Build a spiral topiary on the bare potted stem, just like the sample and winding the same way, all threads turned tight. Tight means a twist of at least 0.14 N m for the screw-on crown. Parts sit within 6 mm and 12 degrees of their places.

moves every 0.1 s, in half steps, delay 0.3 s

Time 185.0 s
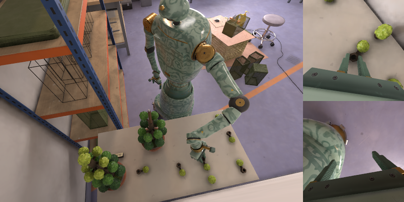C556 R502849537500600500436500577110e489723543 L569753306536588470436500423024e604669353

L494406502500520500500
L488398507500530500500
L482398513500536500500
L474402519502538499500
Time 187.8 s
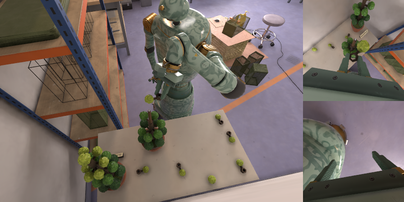C556 R502849537500600500436500577110e489723544 L501637346466589469433500574024e577629348

hold
hold
hold
L491500486
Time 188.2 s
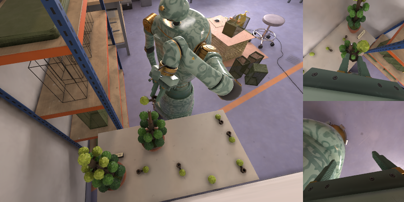C556 R502849537500600500436500577110e489723544 L499637345464588470435500576024e576631348

L482502473499500498500
L480504470
L482502473
L485500476
L486502478
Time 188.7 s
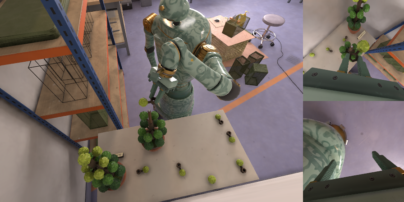C556 R502849537500600500436500577110e489723544 L496638341465589470435500576024e573632347

L490508482500498500500
L494512490
L497516497
L500522500
